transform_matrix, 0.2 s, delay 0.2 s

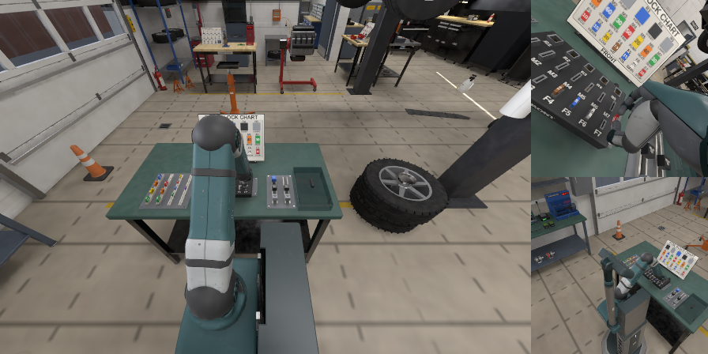R 45 -544 87, 0 0 -100, -5 -100 0, 6, tips 18 31 107, 18 60 109, 7 45 63. Base. Head -90 47. Camera -60 93 817, 0 -69 -73, -100 0 0
matrix: 0.999 -0.053 -0.001 0.045 -0.053 -0.999 -0.002 -0.544 -0.001 0.002 -1.000 0.087; gripper: 0.006; thumb: 0.018 0.031 0.107; index: 0.018 0.060 0.109; middle: 0.007 0.045 0.063
base: 0.000 0.000 0.000
head: -1.570 0.814

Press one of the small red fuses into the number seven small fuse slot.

matrix: 0.999 -0.053 -0.001 0.049 -0.053 -0.999 -0.002 -0.545 -0.001 0.002 -1.000 0.069; gripper: 0.000; thumb: 0.018 0.036 0.104; index: 0.019 0.054 0.106
